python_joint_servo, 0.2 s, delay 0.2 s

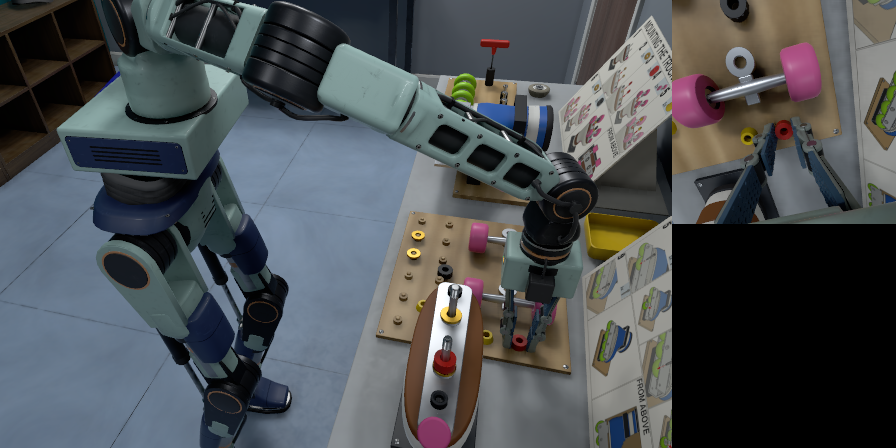R joints -138 -82 -129 67 -65 59 109, 620 -176 23, 0 0 -100, 100 -9 0, 23. Torso joints 439. Base. Camera 462 -741 684, -17 76 -63, 98 18 -4
arm.servo_j([-2.404, -1.437, -2.250, 1.163, -1.127, 1.022, 1.909])
arm.gripper.move(0.023)
torso.move(0.439)
base.move(0.000, 0.000, 0.000)

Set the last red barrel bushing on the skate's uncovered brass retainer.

arm.servo_j([-2.378, -1.371, -2.225, 1.214, -1.105, 1.056, 1.915])
arm.gripper.move(0.000)
